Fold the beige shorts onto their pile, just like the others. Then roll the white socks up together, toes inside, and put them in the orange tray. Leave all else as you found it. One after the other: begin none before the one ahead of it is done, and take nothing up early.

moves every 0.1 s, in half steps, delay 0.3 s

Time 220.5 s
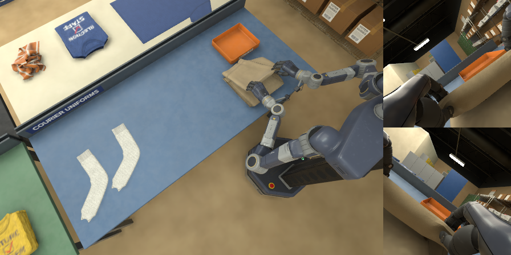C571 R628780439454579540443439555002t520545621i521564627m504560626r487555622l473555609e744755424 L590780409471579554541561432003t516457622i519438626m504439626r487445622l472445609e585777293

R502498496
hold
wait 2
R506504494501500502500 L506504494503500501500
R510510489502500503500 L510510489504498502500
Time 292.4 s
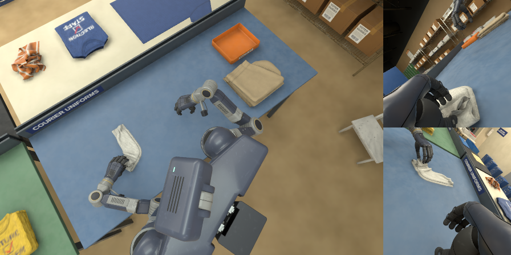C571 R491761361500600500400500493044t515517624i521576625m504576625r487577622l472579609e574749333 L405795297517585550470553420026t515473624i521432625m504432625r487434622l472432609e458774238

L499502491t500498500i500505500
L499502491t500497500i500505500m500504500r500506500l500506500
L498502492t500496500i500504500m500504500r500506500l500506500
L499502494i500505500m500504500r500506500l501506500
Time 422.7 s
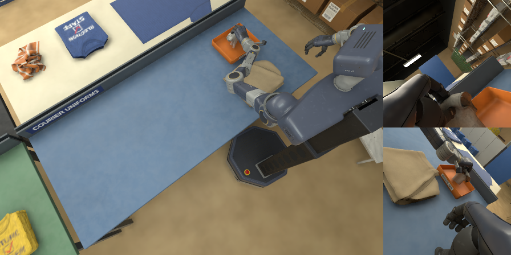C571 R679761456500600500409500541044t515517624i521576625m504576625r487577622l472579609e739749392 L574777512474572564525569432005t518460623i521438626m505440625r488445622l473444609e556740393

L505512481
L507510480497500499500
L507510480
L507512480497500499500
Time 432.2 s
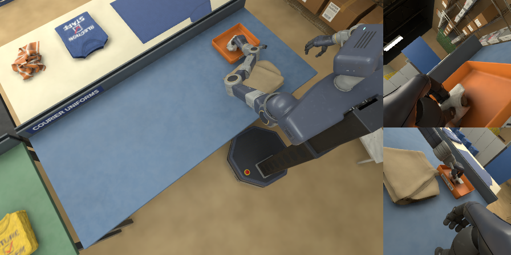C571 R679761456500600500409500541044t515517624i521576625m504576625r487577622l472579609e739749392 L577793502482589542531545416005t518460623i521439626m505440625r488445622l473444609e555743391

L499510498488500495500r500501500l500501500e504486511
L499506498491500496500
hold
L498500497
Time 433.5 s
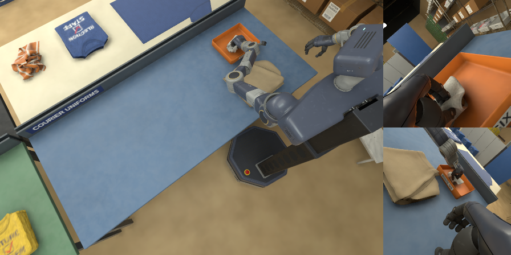C571 R679761456500600500409500541044t515517624i521576625m504576625r487577622l472579609e739749392 L578796501488596526533529410008t517463624i521440626m504440625r487443622l472441609e556739394

L499496498491502496500t499508500i500493499m500493500r500494500l500492500
L499496498494500497500t500503500i500494500m500494501
L500498496495500499500t500503500i500493500m499492501r500495500l500495500
L500496496495500499500t500503500i500496500m499492500r500495500l500495500
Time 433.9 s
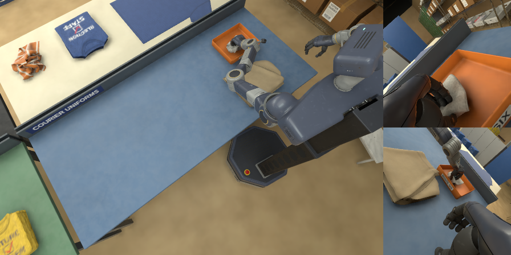C571 R679761456500600500409500541044t515517624i521576625m504576625r487577622l472579609e739749392 L578795500491598519533521408024t515473624i521434625m504434625r487434621l472433609e557737396

L501494497495500499500t500504500i500498500m500492500r500496500
L501494497494500497500t500505500i500498500m500493500r500496500l500495500
L501488497495500496500i500498500m500494500r500496500l500496500
L498482497496500498500t500504500i500496500m500495500r500496500l500495500
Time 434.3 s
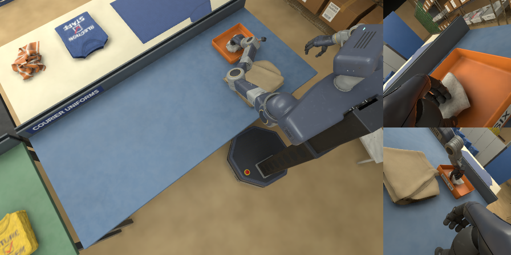C571 R679761456500600500409500541044t515517624i521576625m504576625r487577622l472579609e739749392 L578795500492599515534517407036t515477624i521427625m504425625r487428622l472426609e558736396

L498480497495500499500r500497500l500497500
L500476496495500499500t501503500m500501500r500498500l500498500
L501472497495500499500i500499500m500503500l500499500
L499468498496500498500i500499500r500499500l500499500
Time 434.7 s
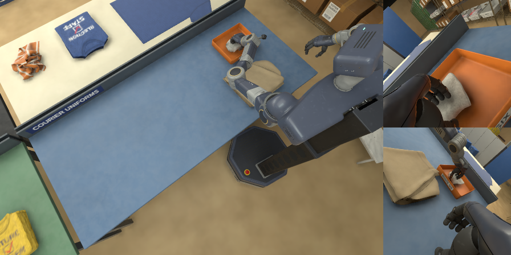C571 R679761456500600500409500541044t515517624i521576625m504576625r487577622l472579609e739749392 L578792500494599511534512407045t514482624i521424625m504419625r487424622l472421609e558734397

L499466498496500498500t500501500r500499500e498478508
L498462497496500498500
L500458496495500499500
L501456495
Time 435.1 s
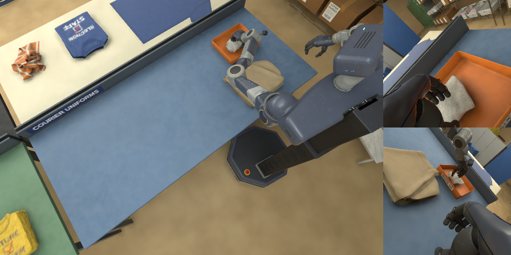C571 R679761456500600500409500541044t515517624i521576625m504576625r487577622l472579609e739749392 L578786500496600507534508406046t515483624i521423625m504422625r487422622l472420609e557731398

L502450492496500498500
L500444488495500499500
L501440481495500499500
L501440474e480476498
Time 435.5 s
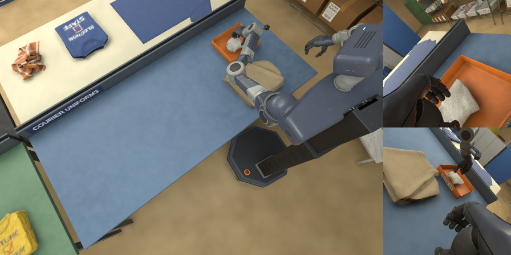C571 R679761456500600500409500541044t515517624i521576625m504576625r487577622l472579609e739749392 L579778499496600504534505406047t515484624i521422625m504422625r487422622l472420609e556728399

L499444466497500499500e473474493
L498450462497500499500
L498460462
L499468466497500499500
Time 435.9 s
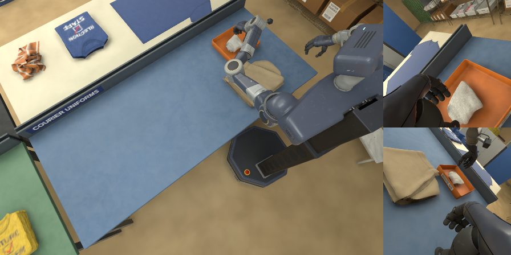C571 R679761456500600500409500541044t515517624i521576625m504576625r487577622l472579609e739749392 L579765495497600501534502406047t515484624i521422625m504422625r487422622l472420609e553723399

L498482478
hold
hold
hold
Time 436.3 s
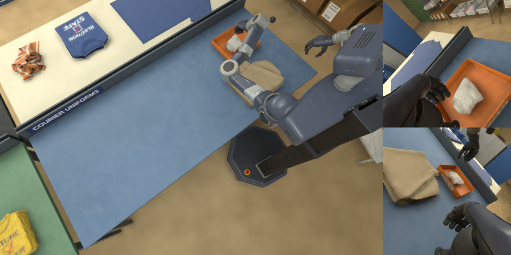C571 R679761456500600500409500541044t515517624i521576625m504576625r487577622l472579609e739749392 L579757487498600500534501406047t515484624i521422625m504422625r487422622l472420609e547720396

hold
hold
L490494492503506501500t500503500i500497500m500498500r500497500l500497500
L480490486504514500500t500504500i500496500m500496500r500496500l500496500
L471488482507520500500t500504500l500496500
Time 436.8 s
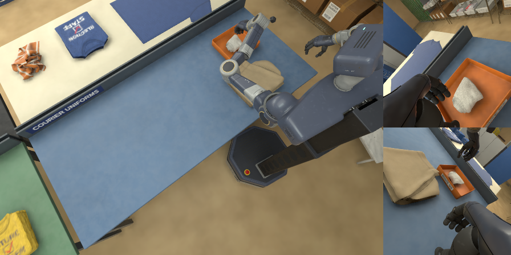C571 R679761456500600500409500541044t515517624i521576625m504576625r487577622l472579609e739749392 L579757487498600499534500406047t515484624i521422625m504422625r487422622l472420609e547720396

L466488478507522500500t500504500i500497500m500497500r500497500l500497500
L461488477507524500500m500498500l500498500
L456488477507528500500t500503500i500497500m500497500r500497500l500497500
L449490477510530501500r500497500e457512451
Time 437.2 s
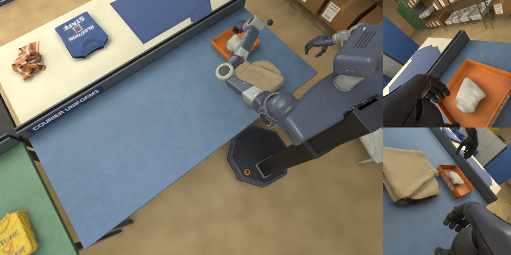C571 R679761456500600500409500541044t515517624i521576625m504576625r487577622l472579609e739749392 L574755485497600504523504403054t515487624i521419625m504418625r487418622l472416609e541721392

L444492475510530501500t500503500i500496500m500497500r500496500l500497500e459514445
L439496471509530499500e464520442
L434496471508532498500t500504500i500497500m500497500r500497500l501498499e470520446
L431498473508532498500i500498500e476520447
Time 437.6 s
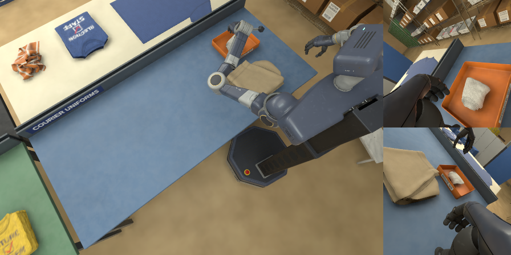C571 R679761456500600500409500541044t515517624i521576625m504576625r487577622l472579609e739749392 L562753480498599511499511401061t515491624i521415625m504415625r487414622l472412609e530725379

L428502473511532498500t500503500i500497500m500497500r500497500l500497499e483522455
L424504473511532498500t500502500e488520463
L422504474508532498500t500503500i500497500m500497500r500497500l500497499
L423506476508530498500
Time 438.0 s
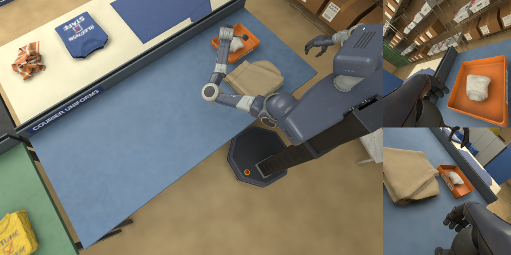C571 R679761456500600500409500541044t515517624i521576625m504576625r487577622l472579609e739749392 L548753475503598518476518405067t515495624i521412625m504412625r487411622l473409608e524730368

L424508477508528498500t500503500i500497500m500497500r500497500l500498499
L427510478507526496500
L431510480505524497500t500503500i500497500m500497500r500497500l499496498
L440508484505520497500
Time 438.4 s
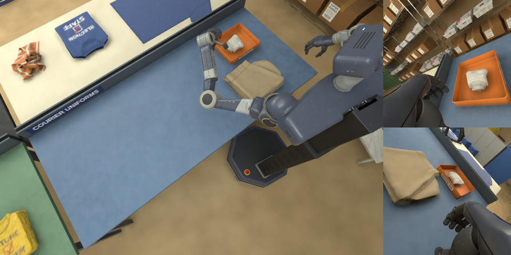C571 R679761456500600500409500541044t515517624i521576625m504576625r487577622l472579609e739749392 L531754470510597523456525414073t515497624i521409625m504409625r487408622l473408608e523732364

L450506485504518500500t500502500
L471504489503510501500
hold
hold
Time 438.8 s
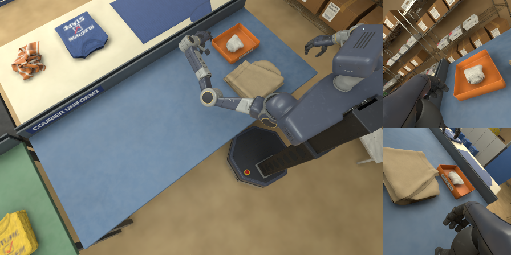C571 R679761456500600500409500541044t515517624i521576625m504576625r487577622l472579609e739749392 L517756467516596525443530423079t515500624i521406625m504406625r487405622l473408608e524729368

hold
L501500497500500500500
hold
hold
hold
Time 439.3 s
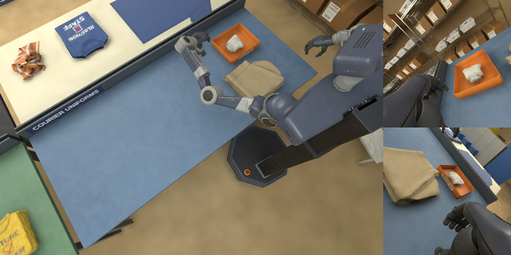C571 R679761456500600500409500541044t515517624i521576625m504576625r487577622l472579609e739749392 L516757467517595525443530424079t515501624i521406625m504406625r487405622l473408608e524729369

hold
hold
hold
hold
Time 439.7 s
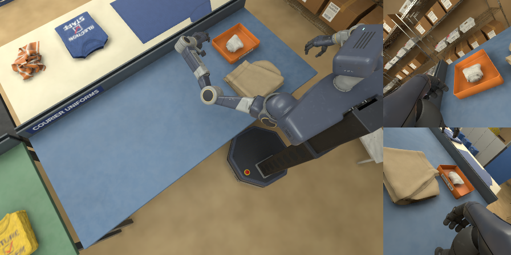C571 R679761456500600500409500541044t515517624i521576625m504576625r487577622l472579609e739749392 L516757467517595525443530424079t515501624i521406625m504406625r487405622l473408608e524729369

hold
hold
hold
hold
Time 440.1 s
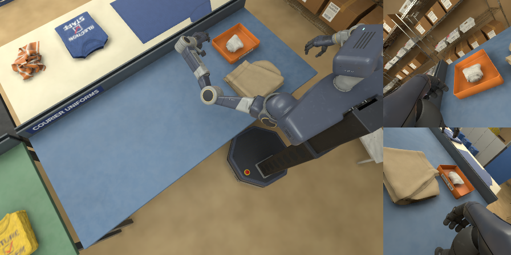C571 R679761456500600500409500541044t515517624i521576625m504576625r487577622l472579609e739749392 L516757467517595525443530424079t515501624i521406625m504406625r487405622l473408608e524729369

done
